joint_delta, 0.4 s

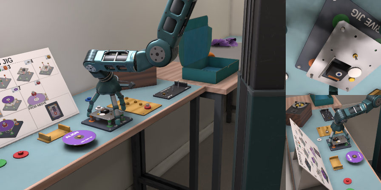R joints 19 15 73 -39 -95 -78, 407 -184 25, 1 0 -100, 52 85 0, 148, tips 0 -85 152, 73 42 153, -73 42 153. Torso joints 830. Base. Camera 173 1089 543, 7 -94 -32, -100 -7 -3

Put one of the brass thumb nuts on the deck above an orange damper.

R500498520499487489500t500501501i500500500m500500500 B500500500
